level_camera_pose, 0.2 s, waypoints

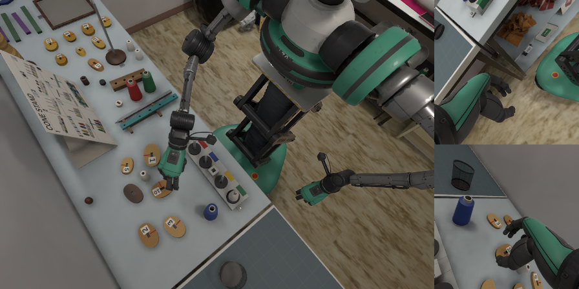R -75 825 237, 1 99 -13, -31 -12 -94, 51, tips 15 13 124, 24 80 126, 6 80 125, -10 41 66, -22 40 59. L 452 982 233, 30 94 14, 86 -33 37, 30, tips 15 -24 124, 24 -69 125, 7 -69 126, -10 -40 66, -22 -39 59. Base. Camera 1698, 7 91 41, 100 -7 0
R481706309501599487469488406051t500500500i500500500m500500500r500500500l500500500 L613745308530594514586467537030t500500500i500500500m500500500r500500500l500500500 B500500500

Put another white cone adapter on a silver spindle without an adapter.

R468708312500600493462493408051t500501500l501499501 L613745308530594514586467537031
